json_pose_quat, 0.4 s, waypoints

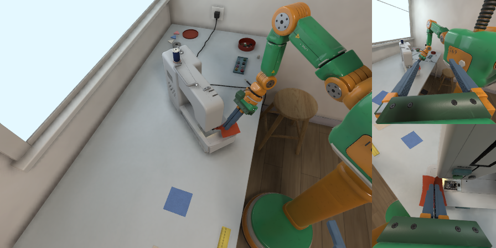R 252 -373 132, 60 5 -80, 5 -100 -2, 2. L 282 64 423, -44 -89 -9, -88 42 20, 80. Camera 558 3 810, -19 -55 -81, -92 40 -5
{"right": {"position": [0.252, -0.373, 0.132], "rotation": [0.018, -0.948, -0.019, -0.318], "gripper": 0.002}, "left": {"position": [0.282, 0.064, 0.423], "rotation": [0.608, 0.451, -0.583, 0.295], "gripper": 0.080}}

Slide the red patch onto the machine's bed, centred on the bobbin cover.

{"right": {"position": [0.253, -0.432, 0.116], "rotation": [0.015, -0.949, -0.026, -0.314], "gripper": 0.003}, "left": {"position": [0.282, 0.063, 0.423], "rotation": [0.607, 0.451, -0.583, 0.295]}}
